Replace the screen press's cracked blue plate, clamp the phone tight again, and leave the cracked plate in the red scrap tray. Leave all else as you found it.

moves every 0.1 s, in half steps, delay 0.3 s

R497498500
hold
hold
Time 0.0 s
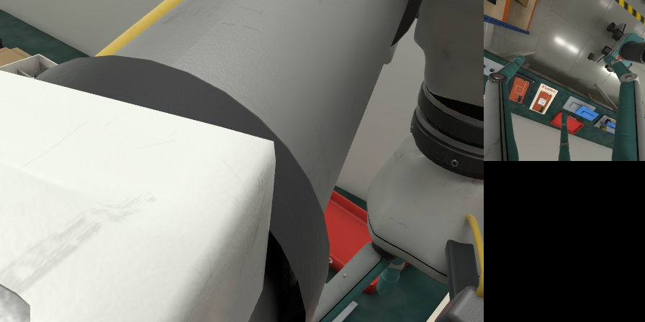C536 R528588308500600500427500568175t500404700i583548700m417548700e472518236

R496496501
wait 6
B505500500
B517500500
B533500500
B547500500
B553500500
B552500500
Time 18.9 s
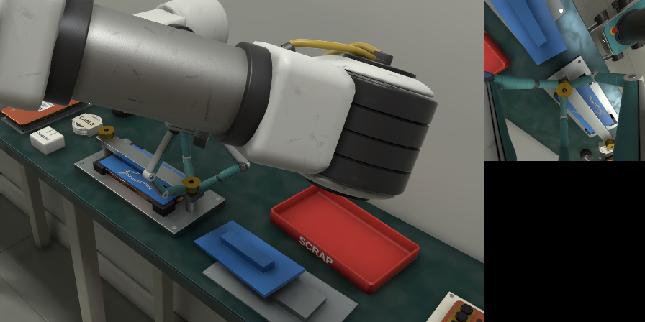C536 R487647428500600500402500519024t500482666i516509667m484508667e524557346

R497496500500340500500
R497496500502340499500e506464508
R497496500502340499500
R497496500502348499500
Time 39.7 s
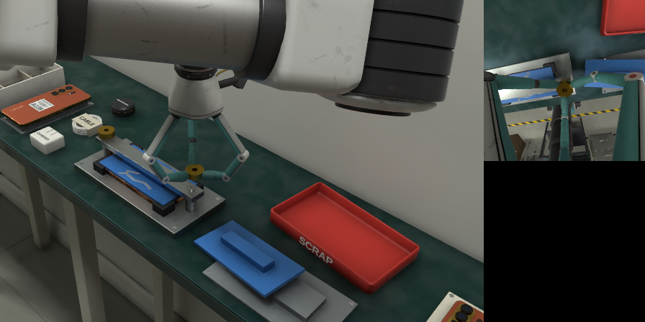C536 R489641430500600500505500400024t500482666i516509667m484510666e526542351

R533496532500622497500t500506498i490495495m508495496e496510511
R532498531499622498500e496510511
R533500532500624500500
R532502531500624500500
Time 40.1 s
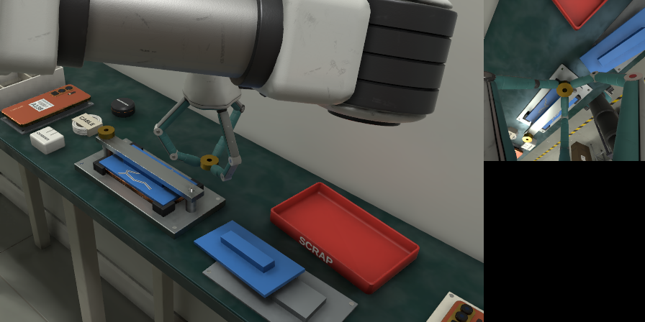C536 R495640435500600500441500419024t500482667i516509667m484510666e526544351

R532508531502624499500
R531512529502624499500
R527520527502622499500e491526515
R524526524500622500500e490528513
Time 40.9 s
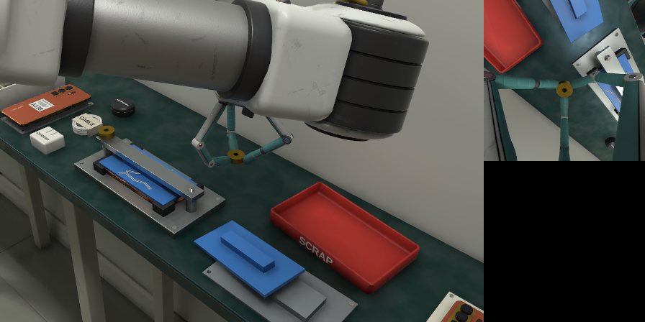C536 R506645445500600500414500551024t500482667i516510667m484509666e523552357

R501550502502592499500
R498554501502560499500
R497550500500532500500
R497542500t500505498i493495497m507497497
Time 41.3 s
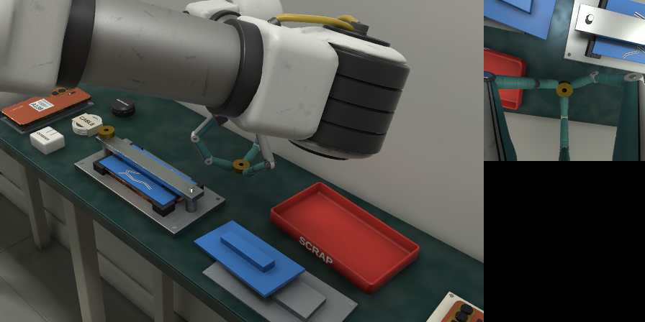C536 R507651447500600500458500591024t500482667i516510667m484509667e521557358

R497524500t500502499i498498499m502499499
Rt500499500i500501500m499500500
Rt500499500i501501500m499501500
Rt500498500i501501500m499501500
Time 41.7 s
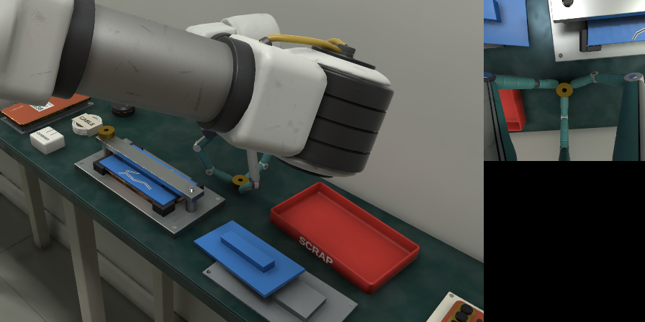C536 R507660447500600500477500597025t500482667i516510667m483510667e519563359

Rt500497500i502501500m498501500
Rt500495500i504502500m496502500
Rm497502500
hold
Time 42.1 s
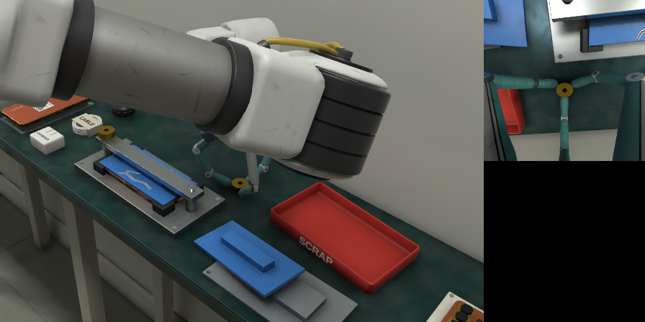C536 R507660447500600500477500597029t500479667i518511667m482511667e519563359

Ri501500500
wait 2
R498476501
R497450500500504500500
R492418503500526500500
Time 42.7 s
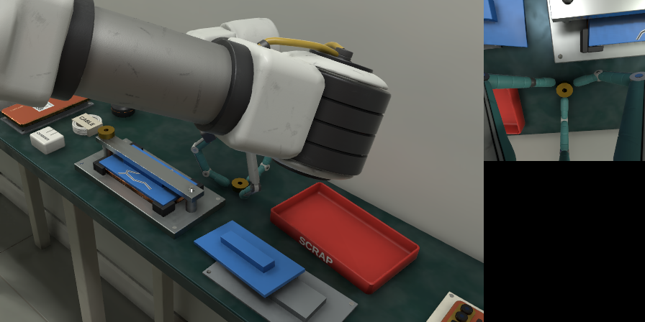C536 R507660447500600500476500597037t500475667i522513668m478513667e519563359

R481398502500552500500t500497500i503501500m497501500
R453394512500578500500e507472509
R423402522500596500500i502501500e500480526
R394432530498606501500
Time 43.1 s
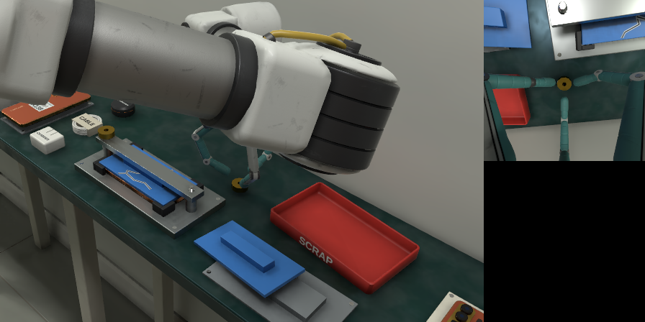C536 R507652447500600500484500599038t500475667i522513668m478513667e520561358

R375458535498612501500
R365482538498612501500
R360492539500612500500
R360496539500612500500
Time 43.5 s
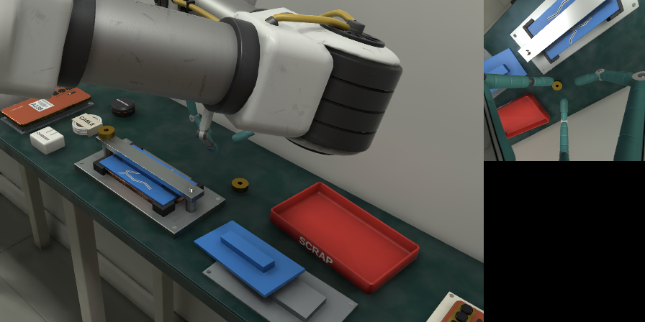C536 R495638450500600501535500594043t500472667i524514668m475514667e520557361

R360496539500612500500e440548573
R368500536500606500500e438546570
R378500533500598500500e437544562
R395504529500586500500e440542553
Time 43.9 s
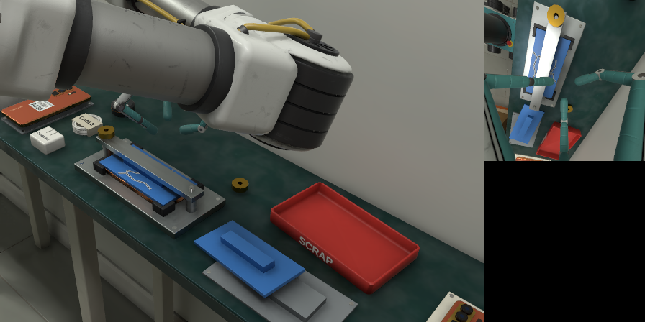C536 R473637457500600500584500555043t500472667i524514668m475514667e513564372

R412508524500572500500e445538541
R437516517500552500500e460530527
R459520509500536500500
R478516505
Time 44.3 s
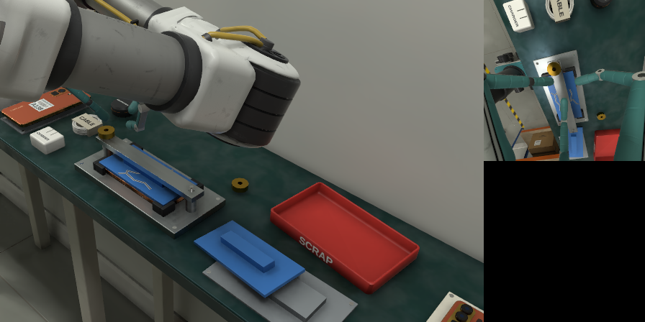C536 R454637462500600500600500504043t500472667i524514668m475514667e502572383

hold
hold
hold
hold
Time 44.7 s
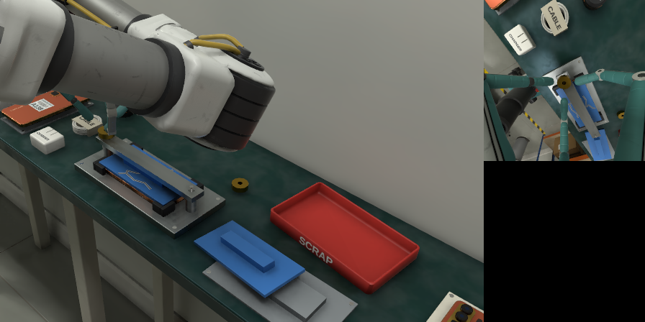C536 R447640464500600500599500484043t500472667i524514668m475514667e496576387

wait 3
R498514501
R498528501
R498538501500502500500
R498534501
R497522500
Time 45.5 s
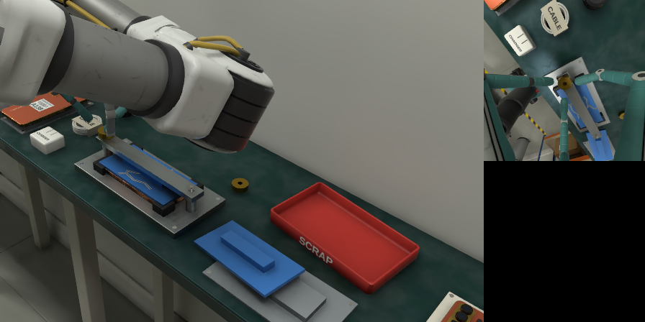C536 R447641464500600500599500483043t500472667i524514668m475514667e496577387

hold
hold
hold
hold
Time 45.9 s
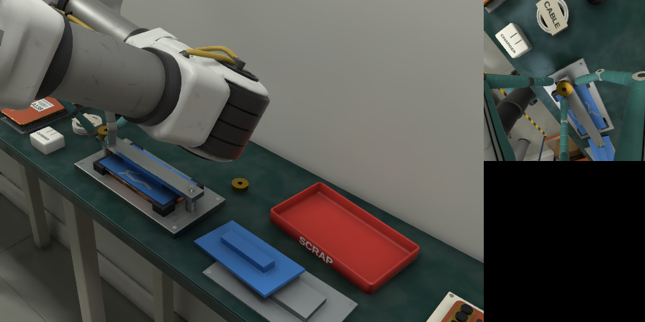C536 R447647464500600500598500483043t500472667i524514668m475514667e495579386

R497498500500498500500t500506500i495497500m505498500
Rt500511500i490494500m510495500
Rt500511500i490494500m510494500
R497498500502496499500t500503498i496498498m503498498
Rt500509493i489494492m511494493
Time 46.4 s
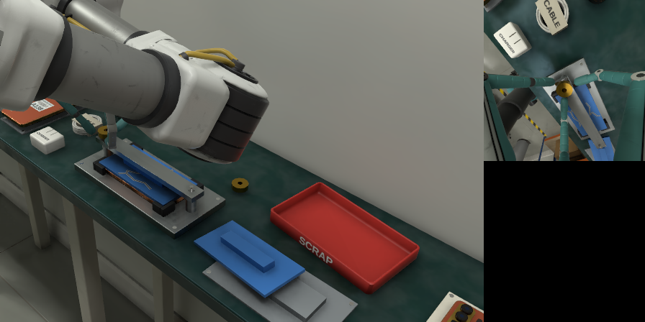C536 R447647464500600500599500483036t500476668i521512668m478512667e495579386

R497500500500496500500t500517488i479488485m520488486
Rt500520486i476487483m523486484
R498496501500496500500t500519488i477487485m522486486
R498494501500484500500
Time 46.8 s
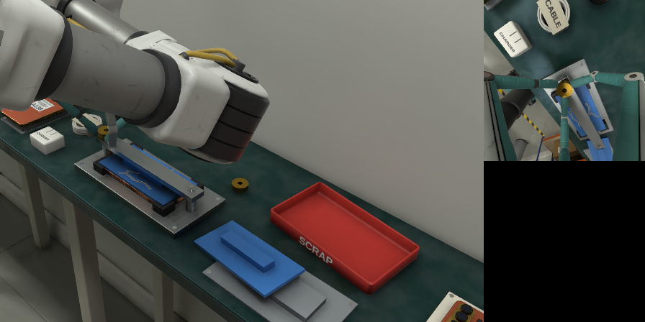C536 R447647464500600500599500485024t500482666i516509666m484510666e495579386

R498494501500470500500
R498494501500448500500
R497494500500426500500e516468508
R499494498500398500500
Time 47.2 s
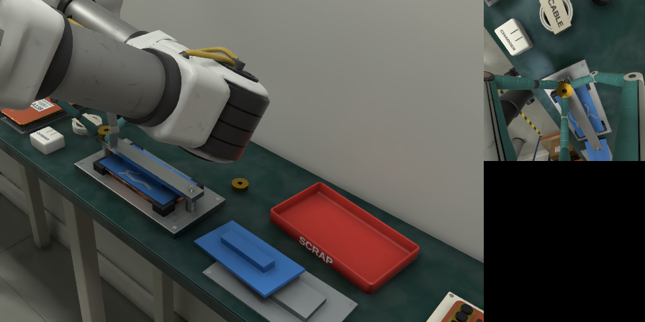C536 R447647464500600500600500490023t500483665i515509666m484509665e495579386

R499494498500376500500t500518489m524489485
R499494498500362500500e524448514
R499494498500356500500
R500494500500354500500
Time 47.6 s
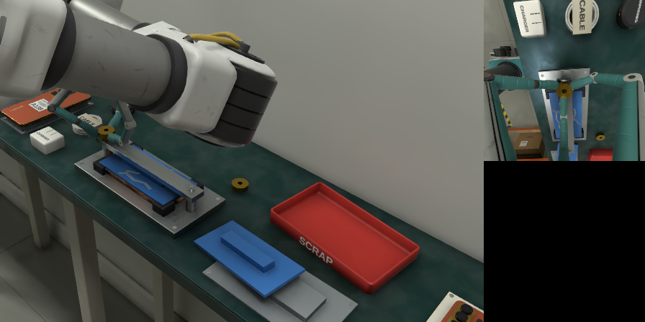C536 R447647464500600500594500533023t500483665i514510665m483508665e497575387

R498494501500352500500
R498494501500352500500e514450514
R498494501500352500500
R498494501498354501500t500518490i480485486
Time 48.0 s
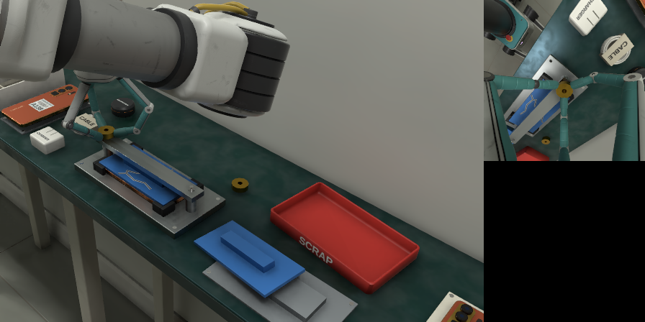C536 R447647464500600500532500595023t500483665i515510666m484509665e501566390

R498494501498354501500
R498494501498354501500e505456516
R498494501500352500500
R498494501500352500500
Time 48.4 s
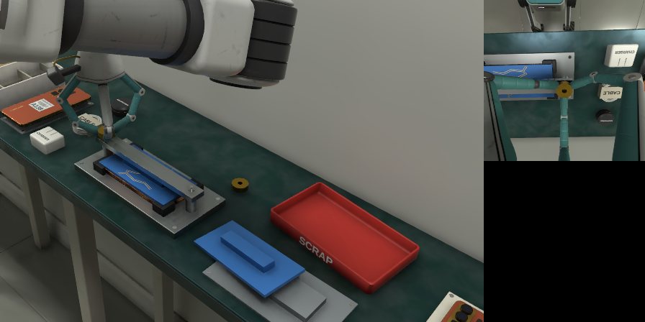C536 R447647464500600500461500592023t500483665i515509666m484509665e502560392

R497494500500352500500
R497494500500352500500e501460514
R497494500500352500500
R496494501500352500500
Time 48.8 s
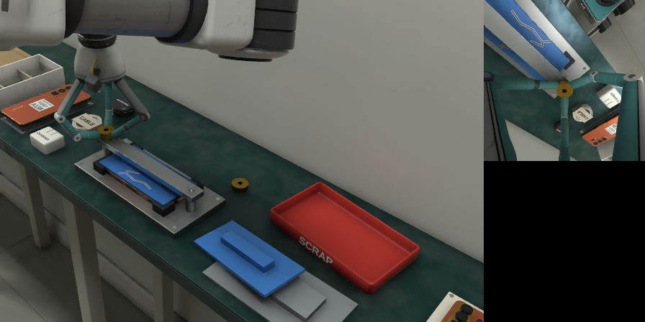C536 R447647464500600500406500533023t500483665i516509666m485509665e503553394

R497494500500352500500
R497494500500352500500e497464512
R497494500500352500500
R497494500500354500500
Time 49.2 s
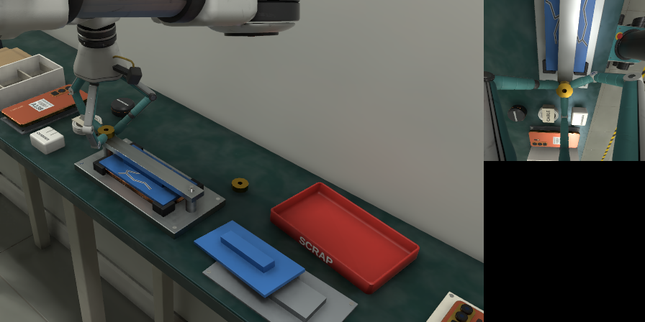C536 R447647464500600500412500453023t500483665i515509666m484509665e503548396

R497494500502354499500
R497494500502354499500
R497494500500360500500e496468511
R497494500500398500500
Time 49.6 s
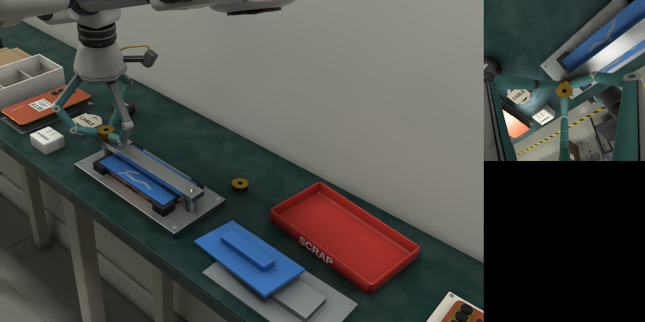C536 R447647464500600500475500403023t500483665i515509666m484509665e502542398

R497494500500442500500
hold
hold
hold
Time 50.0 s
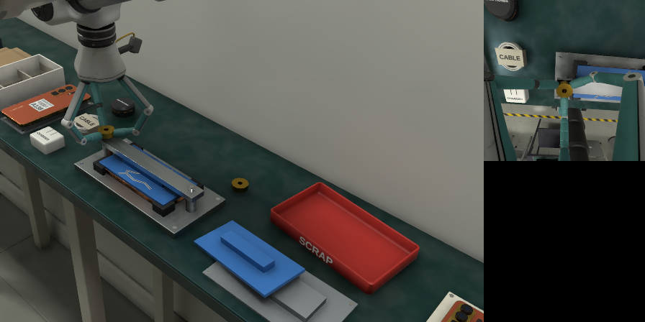C536 R447647464500600500546500411023t500483665i515509666m484509665e502538400

hold
Rt500509495i488492493m512493493
R497496500500502500500t500499500i499500500m501500500
Ri500500501m500500501
R497496500500512500500t500499500i501500500m500501500
R497498500500552500500t500499499i501500499m499501499
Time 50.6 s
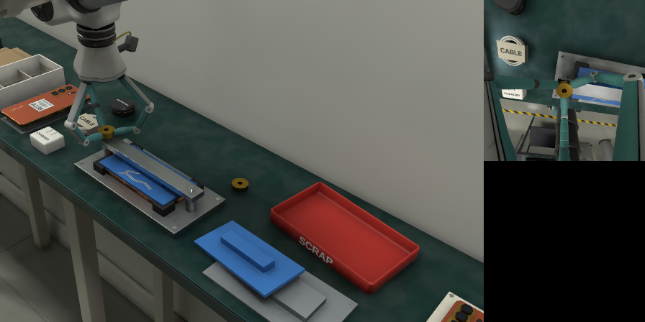C536 R447647464500600500549500413025t500481665i516509666m483509666e502537400

R497498500500598500500t500498500i501500499m499501499
R497498500500634500500t500498500i501501499m498501499
R499498498500650500500t500499500i501501499m499500500e506528488
R499500498500656500500
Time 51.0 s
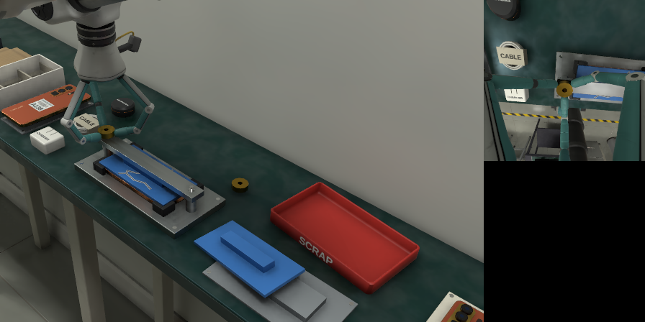C536 R447647464500600500527500404029t500479665i518510667m482511666e502539399

R497500500499658498500i501501500m499500500
R497500500499658498500t500499501i501501501m499501501e503532488
R497498500500658500500t500498502i501501501
R497498500500658500500m499501501
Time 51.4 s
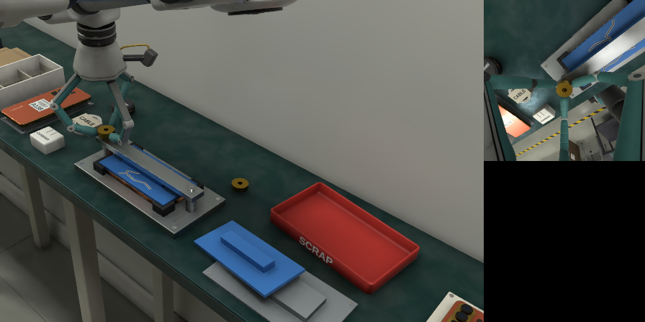C536 R447647464500600500455500411031t500478665i519511666m481511666e503542398

R497498500500658500500i501500501e502534486
R497498500500658500500
R497498500500658500500t500499500
R497498500500658500500e499538486
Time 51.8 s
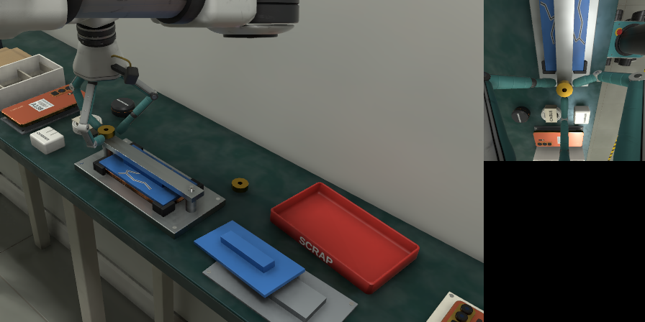C536 R447647464500600500402500479035t500476667i520512667m480512667e503548396

R497498500500658500500
R498498501500658500500
R497498500500658500500e494542487
R499500498500658500500
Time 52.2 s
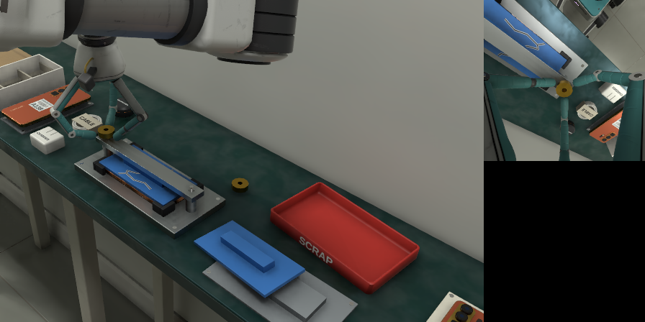C536 R447647464500600500422500563036t500476667i521512668m479512667e503554393

R499498498500658500500
R497498500500658500500e488546484
R497498500500658500500
R497500500500658500500
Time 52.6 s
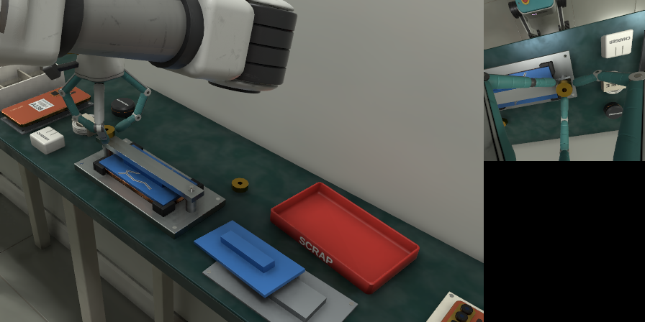C536 R447647464500600500500500600036t500475667i521512668m479512667e502561391

R497500500500658500500e480550485
R497498500500658500500
R497498500499650498500t500502500i497499500m502499500
R497498500499608498500t500508500i496498500m504498500
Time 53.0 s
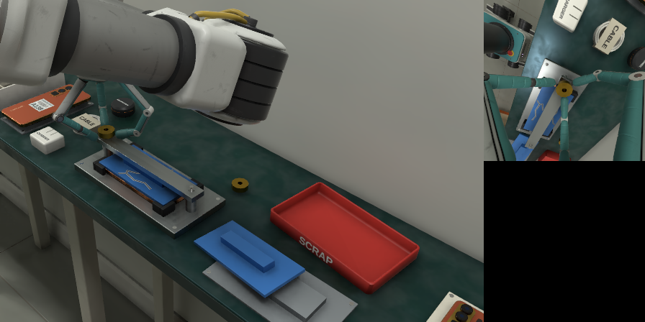C536 R447647464499600500577500563036t500475667i521512668m479512667e500569388

Rt500505500i496498500
Rt500505500i496497500m504498500
R498498501502496499500t500501499i499500499m500499500
R498498501502450499500t500504498i496498497m503497498e515476506
